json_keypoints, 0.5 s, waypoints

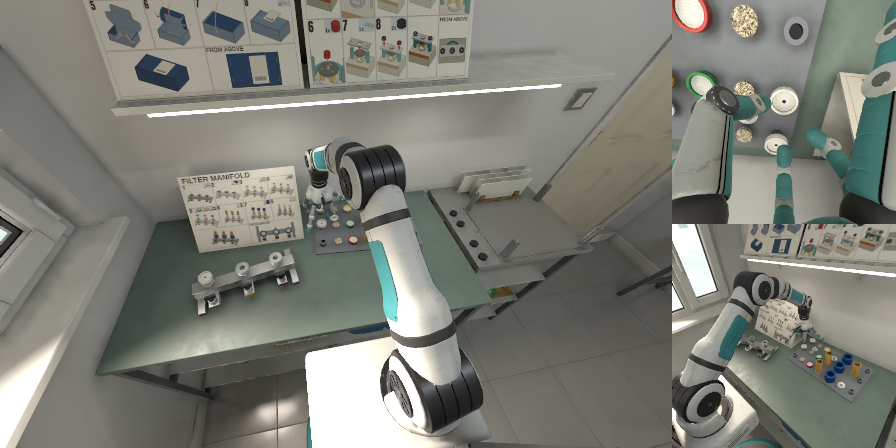R 702 113 105, 0 0 -100, 75 66 1, 53, tips 0 -35 147, 113 -37 129, 20 28 147, -20 28 147, -113 -37 129. Base. Camera 20 174 817, 65 -12 -75, -18 -98 0
{"arm": {"points": [701.4, 112.6, 225.4, 674.4, 88.7, 105.2, 729.4, 137.1, 105.6], "thumb": [0.0, -34.6, 146.8], "index": [112.5, -36.8, 129.4], "middle": [20.1, 27.8, 147.2], "ring": [-20.3, 28.4, 146.8], "little": [-112.8, -36.9, 129.0]}, "base": [0.0, 0.0, 0.000]}

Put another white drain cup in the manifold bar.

{"arm": {"points": [702.8, 113.6, 160.7, 672.2, 93.2, 40.7, 733.3, 133.7, 40.6], "thumb": [0.0, -34.7, 146.8], "index": [112.5, -36.9, 129.6], "middle": [19.7, 27.4, 147.1], "ring": [-21.0, 28.1, 146.8], "little": [-113.0, -37.0, 129.4]}}
